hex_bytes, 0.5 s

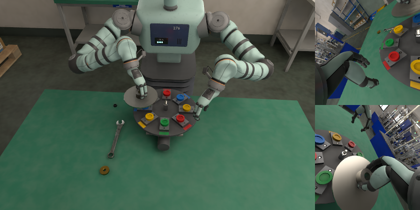R -75 638 718, -1 100 0, 46 0 -89, 34, tips 13 14 105, 18 61 105, 3 60 105. L 171 648 609, 0 100 0, 66 0 75, 48, tips 13 -9 105, 17 -70 105, 4 -69 105. Base. Camera 822, 0 70 71, 100 1 0

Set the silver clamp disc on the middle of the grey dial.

C40A7084B7FD802659C1D8008008008008008008008008007FA8097FF7FF8077FE6A8800800800800800800800800800800800800
